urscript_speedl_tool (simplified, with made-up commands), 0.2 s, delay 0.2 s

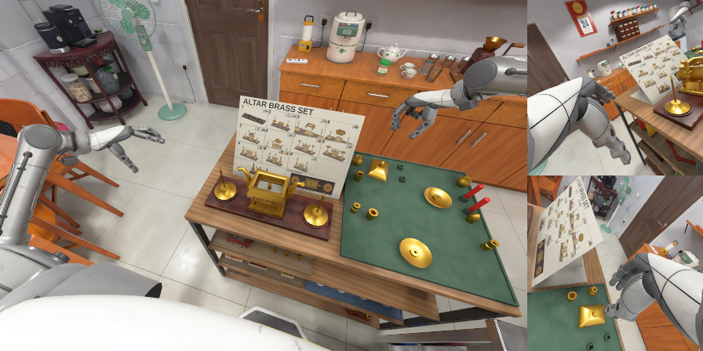R 441 411 519, -1 100 -1, -53 1 85, 38, tips 14 24 135, 26 77 136, 7 78 136, -11 43 71. L -374 475 473, 44 89 13, -55 38 -75, 104, tips 9 10 133, 25 -112 135, 6 -113 135, -11 -113 131. Base. Camera 652, 0 78 63, 100 0 0

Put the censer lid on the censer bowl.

right: speedl(in_tool([-0.038, 0.015, 0.154, 0.00, -0.01, 0.19]), a=5)
right: rq_move(163)
right: set_thumb([0.000, 0.000, 0.000])
right: set_index([0.000, 0.000, 0.000])
right: set_middle([0.000, 0.000, 0.000])
right: set_ring([0.000, 0.000, 0.000])
left: speedl(in_tool([0.000, 0.000, 0.000, 0.00, 0.00, 0.00]), a=5)
left: rq_move(0)
left: set_thumb([0.000, 0.000, 0.000])
left: set_index([0.000, 0.000, 0.000])
left: set_middle([0.000, 0.000, 0.000])
left: set_ring([0.000, 0.000, 0.000])
set_base([0.000, 0.000, 0.00])
